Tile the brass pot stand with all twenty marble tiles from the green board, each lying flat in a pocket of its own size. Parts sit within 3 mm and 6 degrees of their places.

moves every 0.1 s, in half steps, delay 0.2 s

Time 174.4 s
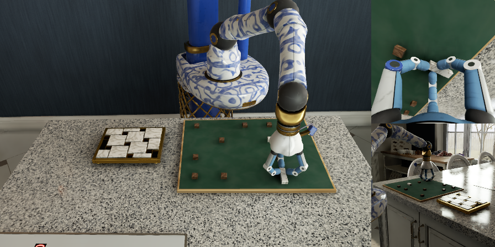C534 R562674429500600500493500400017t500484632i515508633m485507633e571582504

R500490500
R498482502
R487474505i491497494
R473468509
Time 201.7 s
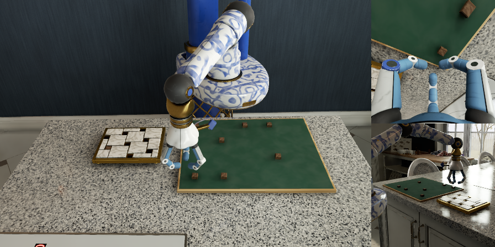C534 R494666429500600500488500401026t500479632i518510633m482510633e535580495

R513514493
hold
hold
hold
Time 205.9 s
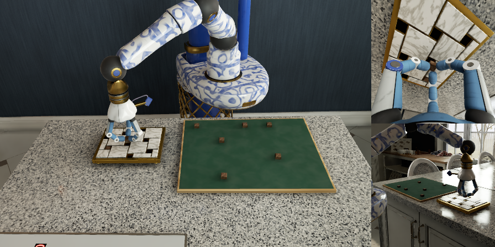C534 R444667466501600499495499400015t500484632i514508632m486507633e510573503

hold
hold
hold
R500504500500504500500
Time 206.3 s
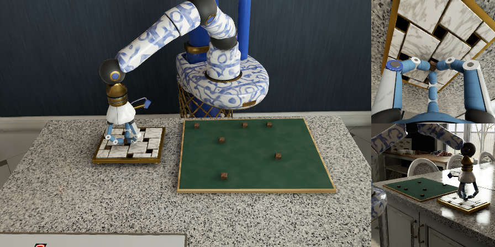C534 R443669467500600500495500400015t500484632i514508632m486507633e509574502

R500510500500506500500
R500512500
R502510500
R502506500
R500506500
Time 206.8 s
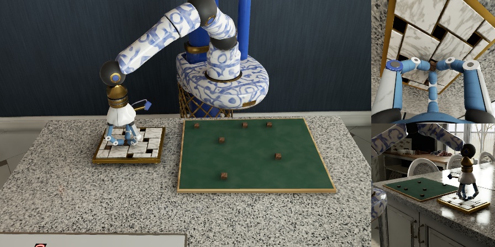C534 R443671467500600500492500400015t500484632i514508632m486507633e509575502

hold
R500502500
hold
hold
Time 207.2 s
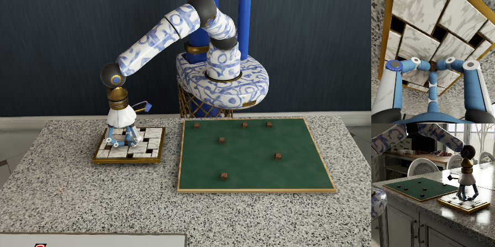C534 R443672467500600500492500400015t500484631i514508632m486508633e509575502

Rt500503499i495497497m506497496
Rt500501500i498499499m502499499
Rt500499500i501500500m499500500
Ri501501500m499501500
Rt500497500i502502500m498501500
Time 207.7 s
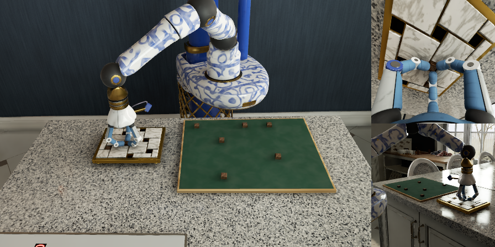C534 R443672467500600500492500400015t500484632i514508632m486508633e509575502

Rt500496500i504503500m496503500
hold
Rt500497500
hold
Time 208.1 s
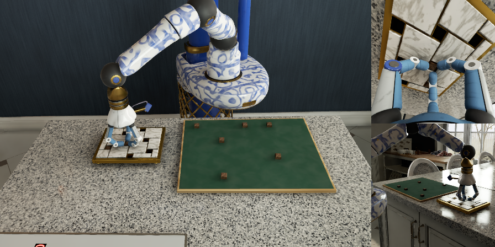C534 R443672467500600500492500400020t500482632i516509632m484509633e509575502

Rt500499501
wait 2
R500492500
R502482500
R512472501
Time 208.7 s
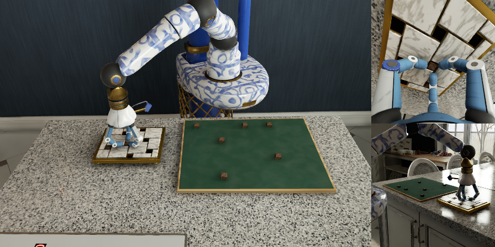C534 R443672467500600500492500400026t500479633i518511632m482510633e509575502

R526470501
R548474501e546472504
R572482501502500500500
R594490501
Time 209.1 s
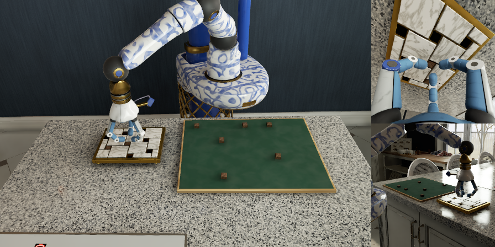C534 R447667467500600499492499400026t500479633i518511632m482510633e511572503

R606496502
R610498503
R610500503500498498500
R610500503e570474527
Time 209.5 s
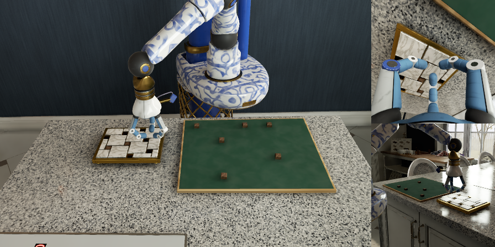C534 R467665468499600500492499400026t500479633i518511632m482511633e525564506

R612500503
R612500503
R610500503502498498500
R610500503
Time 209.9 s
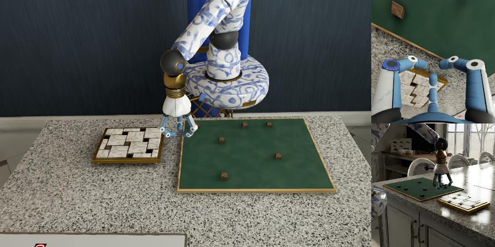C534 R490665468500600499493499400026t500479633i518511632m482511633e540558512

R608502503
R592508503e548496523
R572518503
R550524501
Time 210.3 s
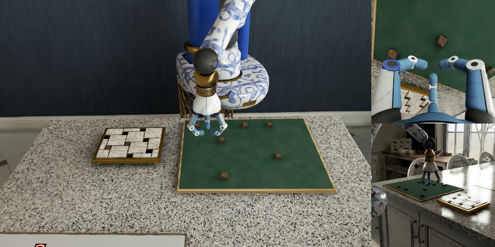C534 R513665469500600499494499400026t500479633i518511632m482511633e551553520

R530522501
R514512499500498500500
hold
R500500500
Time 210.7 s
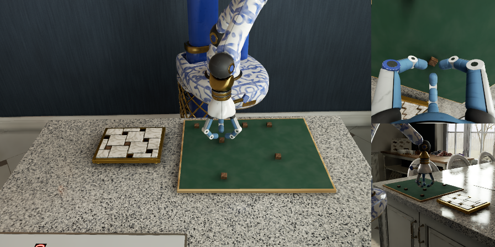C534 R522670469500600500494500400026t500479633i518511632m482511633e557555521

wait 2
R498504500
R498510500
R498514500500498498500
R500514500
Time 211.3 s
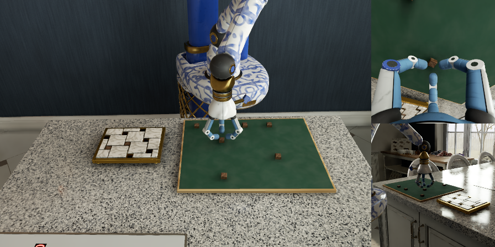C534 R522670469500600500495500400026t500479633i518511632m482511633e557555521

R500512500500500500500
R500508500
hold
hold
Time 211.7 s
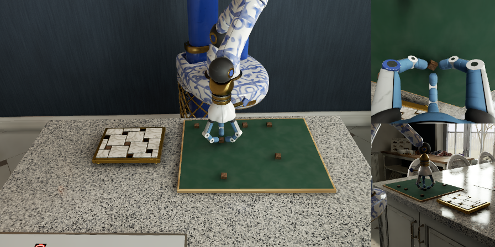C534 R522673469500600500496500400026t500479633i518511632m482511633e557556519

Rt500503500i498499500m502499500
R500500500t500505500i496498500m504497500
Rt500505500
Rt500504500i496497500m504497500
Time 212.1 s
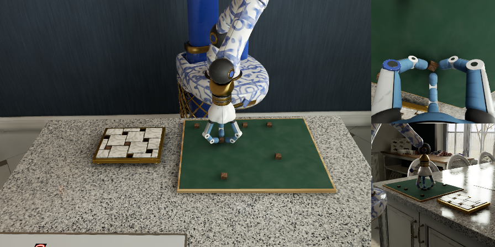C534 R522673469500600500495500400024t500480633i517510632m483510633e557556519

Rt500504500i496497500m505498500
Rt500504500i496497500m505498500
Rt500500499i498499499m502499499
Rt500502497i496498496m504498496
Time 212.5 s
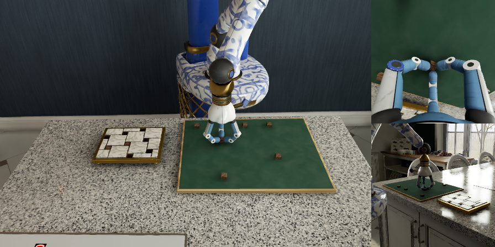C534 R522673469500600500495500400015t500485633i514508633m486508633e557556519

Rt500504496i493496494m507496494
Ri492496494m508496494
hold
hold
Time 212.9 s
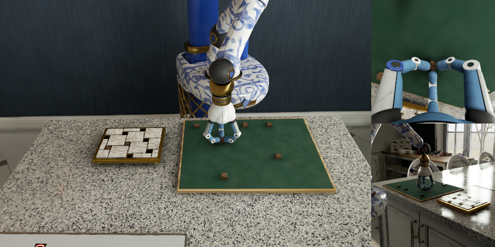C534 R522673469500600500495500400015t500485632i514508633m486507633e557556519

R500490500
R498482500
R488474501
R476470504
R451468505
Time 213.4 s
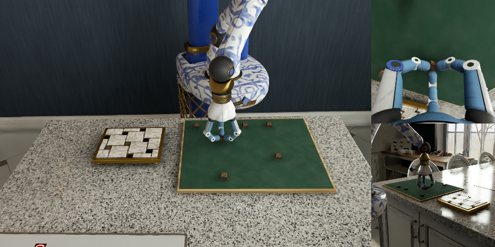C534 R522671469500600500496500400015t500485632i514508633m486507633e557555520

R429472507
R409484507
R399494508e456510474
R395498510
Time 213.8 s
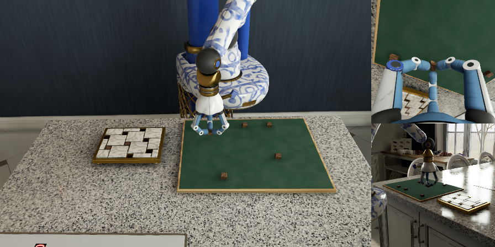C534 R510665470500600500495500400015t500485632i514508633m486507633e552553521

R395500510
R393500510
R393500510
R394500512
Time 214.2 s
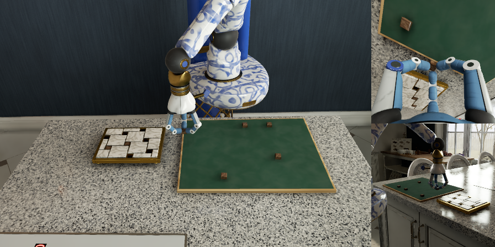C534 R488665472501600500495500400015t500485632i514508632m486507633e541555515

R394498512e442526476
R393498510
R393500510
R395500510
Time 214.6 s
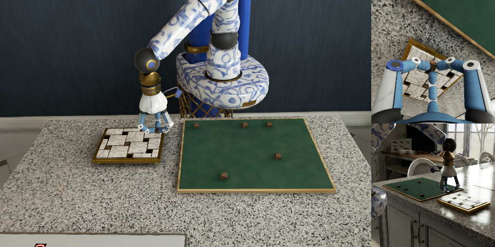C534 R466665474501600500495500400015t500485632i514508632m486507633e528560510

R394500512
R395500510
R397500510
R411502509
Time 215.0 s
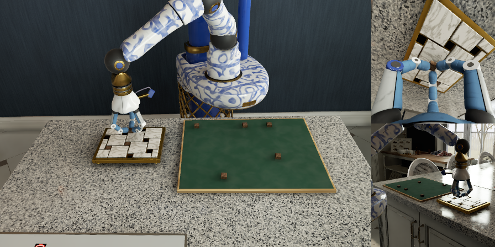C534 R444665476501600501495501400015t500485632i514508632m486507633e512567506

R431508507498502504500e452536497
R453516503
R472520501
R486516501
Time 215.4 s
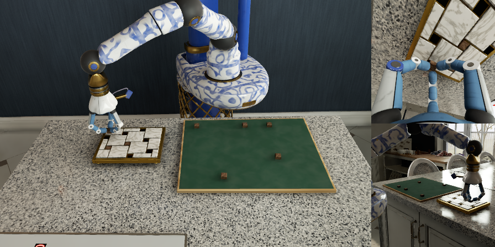C534 R427666478501600500495500400015t500485632i514508632m486507633e498576506

R496510502500500500500
hold
R502502500
hold
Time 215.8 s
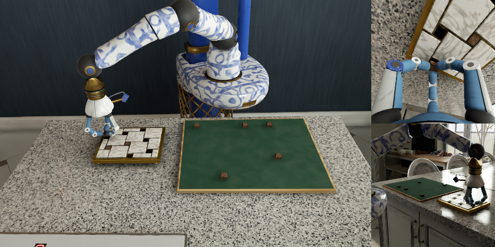C534 R424669478500600500495500400015t500485632i514508632m486507633e495579506

hold
R500504498500502502500t500504498m509497494
R498510498500506502500
R500510500
R500508500
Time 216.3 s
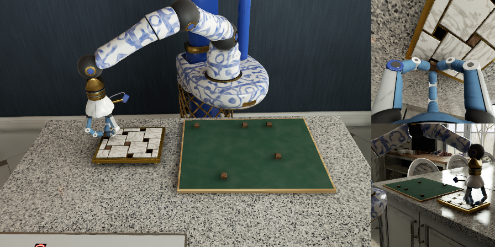C534 R424670478500600500494500400015t500485632i514508632m486507633e495579505

R500506500
R500506500
hold
hold
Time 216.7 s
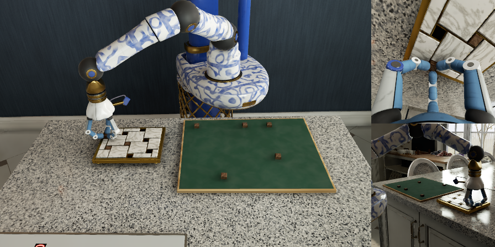C534 R424672478499600500492500400015t500485633i514508632m486507633e495580505

hold
Rt500502499i496498498m505498497
Rt500499500i499500500m501500500
Ri501501500m499501500
Rt500498500i502501500m498501500
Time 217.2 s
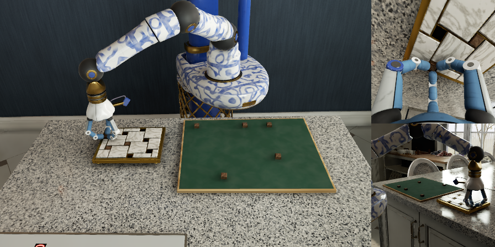C534 R424672478499600500492500400015t500484633i514508633m486507633e495580505

Rt500497500i503502500m497502500
R500500500t500495500i504502500m496503500
hold
Rt500498500
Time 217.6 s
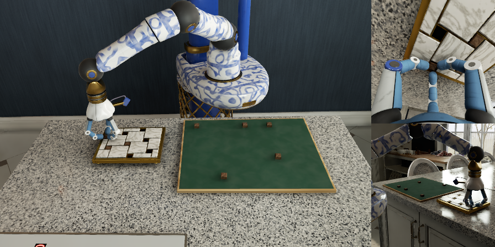C534 R424672478499600500492500400020t500482633i516509633m484508633e495580505

hold
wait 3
R500490500
R502482500
R512474503
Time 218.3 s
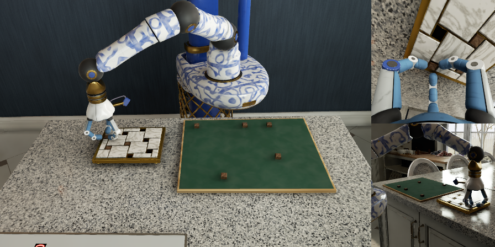C534 R424672478500600500492500400026t500479633i518510633m482510633e495580505

R526470505
R549472509
R571480513500500498500
R591490515e572450507
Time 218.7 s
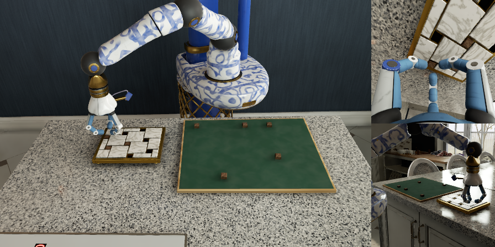C534 R428667478499600500492500400026t500479633i518510633m482510633e498576506

R605498516
R611500517
R611500519
R611500519
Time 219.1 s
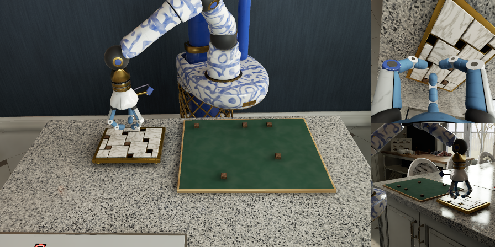C534 R447665482499600499492499400026t500479633i518510633m482510633e512565508

R613500519e573460531
R613500519
R611500519
R611500519
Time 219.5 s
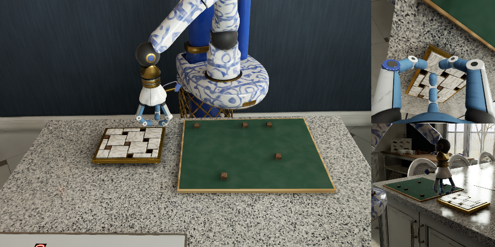C534 R470665486499600499492499400026t500479633i518510633m482510633e527555515

R609502519
R593508515e545484535
R573516513
R550522507
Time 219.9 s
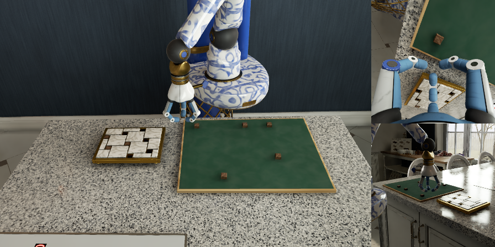C534 R493665490499600499492499400026t500479633i518510633m482510633e540548525

R530522505
R514514503
hold
R500500500
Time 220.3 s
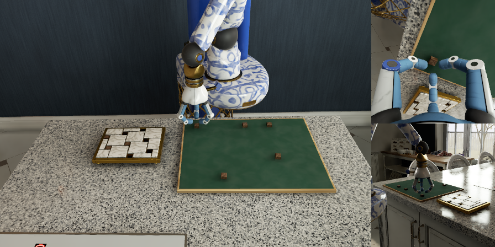C534 R502670492499600500492500400026t500479633i518510633m482510633e545547528

hold
hold
R498504500500496498500
R498510498500492498500
R498514498
